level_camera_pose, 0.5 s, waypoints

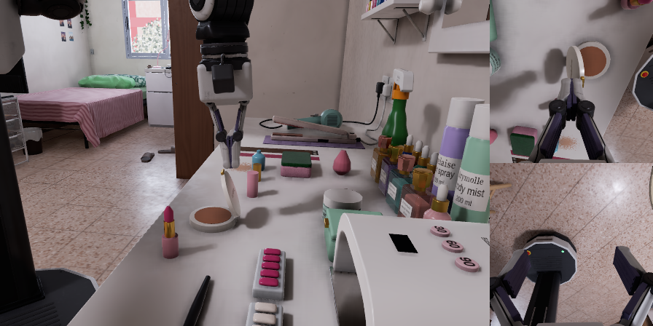R -478 14 109, 0 100 0, -80 0 -60, 96. L -18 148 486, 6 100 0, -100 6 2, 0. Camera 253, 1 31 95, 100 -2 0
R380504277500600500420500440096 L496537372506600500400506502000

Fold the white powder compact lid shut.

L488543372500600500400500502000
